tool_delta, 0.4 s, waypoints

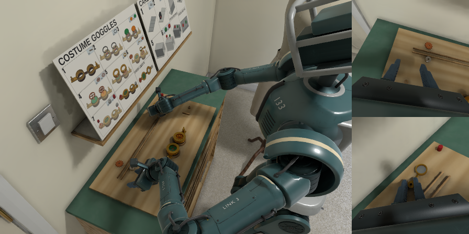R -120 883 923, -36 71 60, 85 -1 52, 17. L -161 829 482, -63 73 25, 36 -1 93, 52. Base. Camera 911, 0 71 70, 100 0 0

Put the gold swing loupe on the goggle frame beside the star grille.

R512508473507497492494 L500500500 B500500500
